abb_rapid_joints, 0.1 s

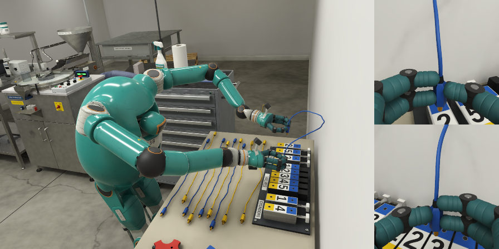R joints 83 42 -85 85 162 38 16, 704 -20 125, 90 41 -16, 43 -90 6, 5, tips 0 -12 130, 12 8 131, -12 10 131. L joints 83 67 -95 93 144 34 41, 699 237 129, 94 -29 -15, -30 -95 -6, 4, tips 0 15 130, 12 -5 131, -12 -7 132. Torso joints 468. Base. Camera 761 -992 737, -37 82 -43, 92 37 -10
T_ROB_R: MoveAbsJ [83.4,42.0,-85.2,85.3,161.8,37.7,15.8], vmax, fine, tool0;
T_ROB_R: g_MoveTo 4.6;
T_ROB_R: Set_thumb [0.0,-12.4,129.8];
T_ROB_R: Set_index [11.5,8.3,131.4];
T_ROB_R: Set_middle [-11.5,10.4,131.2];
T_ROB_L: MoveAbsJ [82.9,66.8,-94.8,93.0,144.0,33.5,41.2], vmax, fine, tool0;
T_ROB_L: g_MoveTo 4.2;
T_ROB_L: Set_thumb [0.0,15.1,129.7];
T_ROB_L: Set_index [11.5,-5.4,131.5];
T_ROB_L: Set_middle [-11.5,-7.1,131.8];
Set_torso [468.2];
Set_base [0.0,0.0,0.0];

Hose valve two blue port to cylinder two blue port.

T_ROB_R: MoveAbsJ [82.9,40.2,-84.8,83.9,161.3,39.5,16.1], vmax, fine, tool0;
T_ROB_R: g_MoveTo 0.0;
T_ROB_R: Set_thumb [0.0,4.7,117.7];
T_ROB_R: Set_index [11.5,-5.7,122.3];
T_ROB_R: Set_middle [-11.5,-4.7,122.1];
T_ROB_L: MoveAbsJ [82.2,65.7,-94.5,91.8,143.5,34.3,41.4], vmax, fine, tool0;
T_ROB_L: g_MoveTo 0.0;
T_ROB_L: Set_thumb [0.0,-7.8,112.5];
T_ROB_L: Set_index [11.5,13.4,118.2];
T_ROB_L: Set_middle [-11.5,13.8,117.5];
Set_base [-0.1,0.2,0.0];
